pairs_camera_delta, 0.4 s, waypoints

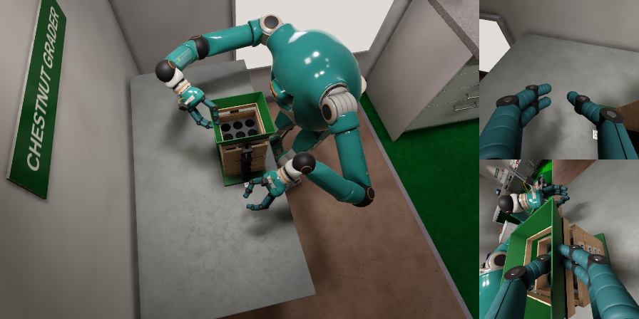R -89 -130 998, 66 70 29, -72 47 51, 0, tips 0 -8 144, 12 4 145, -12 8 146. L 35 142 981, -71 56 43, -39 -82 42, 24, tips 0 21 145, 12 -20 146, -12 -20 147. Base. Camera 1114, 0 -47 -88

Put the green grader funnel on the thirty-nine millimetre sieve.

R: position x=+0 y=+7 z=+14 rotation rx=+0.1 ry=+0.2 rz=-0.4 grip=+1 thumb thumb_x=+0 thumb_y=+27 thumb_z=-18 index index_x=+0 index_y=-17 index_z=-9 middle middle_x=+0 middle_y=-23 middle_z=-12 | L: position x=+0 y=+0 z=+0 grip=+1 index index_x=+0 index_y=-1 index_z=+0 middle middle_x=+0 middle_y=+0 middle_z=+0 | base forward=+0 left=+0 turn_left=+0.0
